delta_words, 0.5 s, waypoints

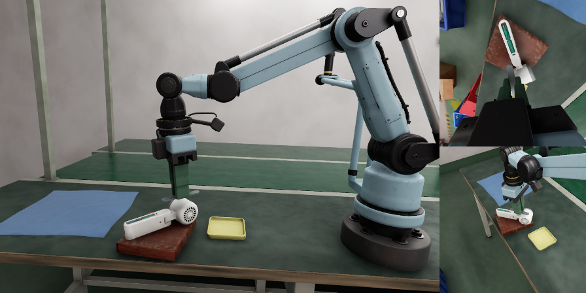R -76 197 507, 8 100 4, -47 0 88, 12. Camera 306, 1 19 98, 100 -3 0

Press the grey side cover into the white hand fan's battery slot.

R left 65 down 13 near 25 ccw 9 tipleft 1 close 12
